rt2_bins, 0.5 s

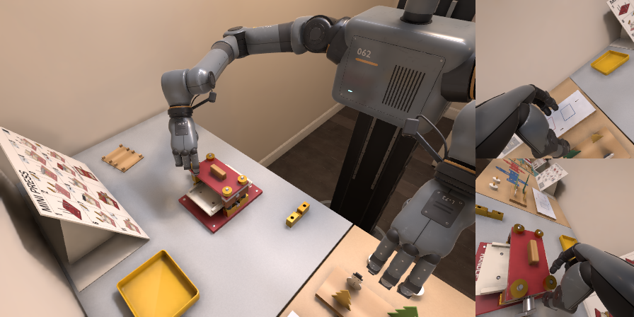R 547 -292 118, 1 -1 -100, 63 77 0, 21, tips 17 20 124, 26 72 125, 6 44 75, -13 40 66. L 536 218 255, 0 -1 -100, -100 0 0, 58, tips 17 -10 124, 27 -84 125, 6 -84 124, -16 -85 121. Base. Camera 848 213 666, -50 -53 -68, -71 71 -3

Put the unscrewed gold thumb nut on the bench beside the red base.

0 128 128 128 128 128 128 223 128 128 127 128 124 128 128 128 128 128 128 128 128 127 128 128 128 128 101 128 128 128 128 128 128 128 128 128 128 128 128 128 128 128
